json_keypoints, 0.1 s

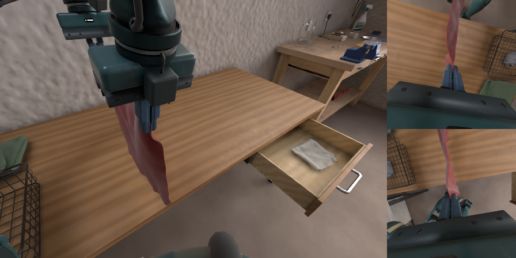R 317 119 1135, 12 22 -97, 71 -70 -7, 2. L 503 304 1142, -16 -9 -98, -66 75 4, 2. Base. Head 9 40. Camera 113 13 1306, 76 11 -65, 15 -99 0
{"right": {"points": [302.8, 93.6, 1250.9, 309.6, 127.1, 1135.3, 325.2, 111.8, 1133.9]}, "left": {"points": [522.0, 314.6, 1259.5, 495.6, 311.7, 1141.9, 510.1, 295.4, 1141.1]}, "base": [0.0, 0.0, 0.000], "head": [0.149, 0.701]}

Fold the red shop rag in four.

{"right": {"points": [301.0, 101.6, 1257.6, 308.8, 130.3, 1140.9, 322.6, 115.8, 1140.0]}, "left": {"points": [524.5, 318.4, 1254.1, 495.8, 313.7, 1137.2, 509.7, 298.9, 1136.2]}, "base": [0.1, 0.1, 0.000], "head": [0.148, 0.701]}
